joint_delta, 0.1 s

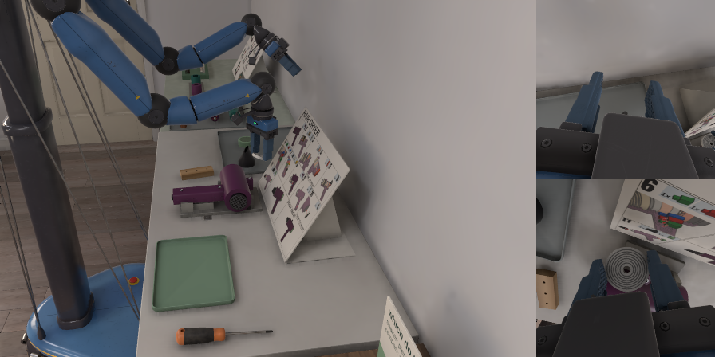R joints -9 27 78 1 -105 -23, 583 -134 131, -1 2 -100, 53 -85 -2, 48. L joints 3 33 84 27 -75 -16, 751 155 301, 64 -41 -65, -37 -91 21, 50. Torso joints 793. Base. Camera 368 -1476 802, 15 86 -49, 99 -17 1

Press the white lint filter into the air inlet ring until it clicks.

R556532439567494580490 L499500499499501500500
